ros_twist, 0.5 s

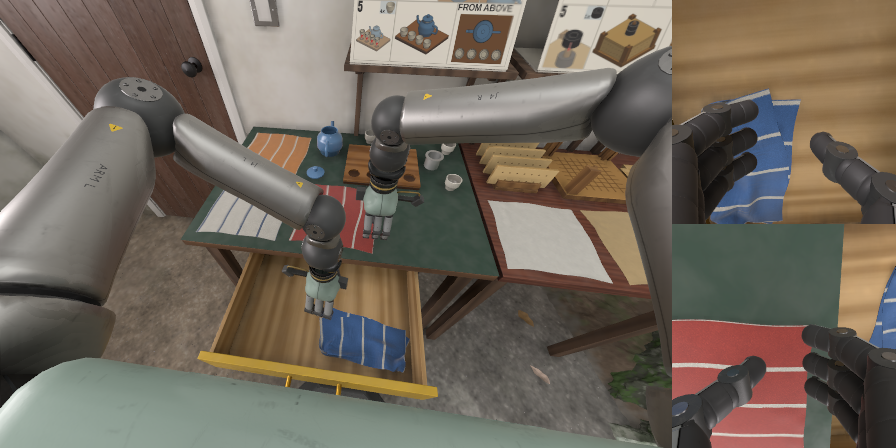R 543 -42 861, 0 0 -100, -100 -1 0, 27, tips 0 -23 144, 23 22 146, 0 22 146, -23 23 146. L 368 69 760, -2 1 -100, 99 -15 -2, 40, tips 0 29 145, 23 -28 147, 0 -28 147, -23 -28 146. Base. Camera 130 10 1376, 62 8 -78, 13 -99 0

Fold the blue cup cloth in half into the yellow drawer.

right_twist: {linear: {x: 0.113, y: 0.031, z: 0.000}, angular: {x: 0.00, y: 0.00, z: 0.00}}
right_gripper: {position: 0.030}
right_thumb: {thumb_x: 0.000, thumb_y: 0.000, thumb_z: 0.000}
right_index: {index_x: 0.000, index_y: 0.000, index_z: 0.000}
right_middle: {middle_x: 0.000, middle_y: 0.000, middle_z: 0.000}
right_ring: {ring_x: 0.000, ring_y: 0.000, ring_z: 0.000}
left_twist: {linear: {x: -0.031, y: -0.019, z: -0.099}, angular: {x: 0.00, y: 0.04, z: -0.14}}
left_gripper: {position: 0.040}
left_thumb: {thumb_x: 0.000, thumb_y: 0.000, thumb_z: 0.000}
left_index: {index_x: 0.000, index_y: 0.000, index_z: 0.000}
left_middle: {middle_x: 0.000, middle_y: 0.000, middle_z: 0.000}
left_ring: {ring_x: 0.000, ring_y: 0.000, ring_z: 0.000}
cmd_vel: {linear: {x: 0.000, y: 0.000}, angular: {z: 0.000}}
